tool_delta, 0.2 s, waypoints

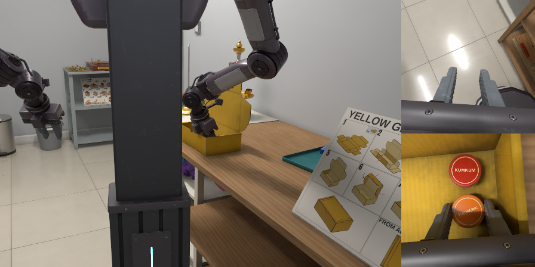R 54 433 1318, 37 91 20, 48 0 -88, 44. L -465 342 1112, 3 85 53, 100 0 -6, 32. Base. Camera 456, 1 28 96, 100 -2 0

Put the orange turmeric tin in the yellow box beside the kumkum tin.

R499500502500500500515 L500500500
